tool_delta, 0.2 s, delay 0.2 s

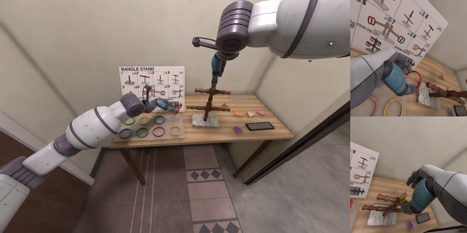R 192 249 517, 6 99 14, 39 -15 91, 68, tips 21 14 153, 34 102 154, 9 102 154. L -14 449 535, 88 47 6, 25 -35 -91, 46, tips 21 -22 153, 34 -87 154, 8 -90 154. Base. Camera 554, 0 70 72, 100 0 0

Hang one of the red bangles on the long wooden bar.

R500500500500500500501t500500500i500500500m500500500 L519507521492528495485t501491499i499502500m500506499
